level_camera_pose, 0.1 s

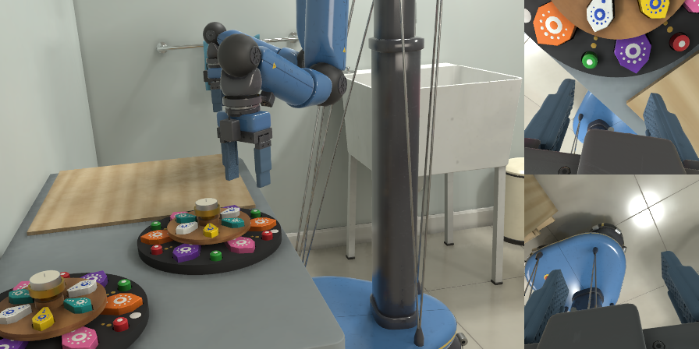R -152 328 1831, 0 100 0, 14 0 99, 94. L -47 320 1025, 0 100 0, -74 0 67, 70. Base. Camera 1207, -2 30 95, 100 6 0
R462582708500600500514500599094 L488580506500600500426500567070 B500500500

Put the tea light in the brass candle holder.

L489580508500600500426500567070
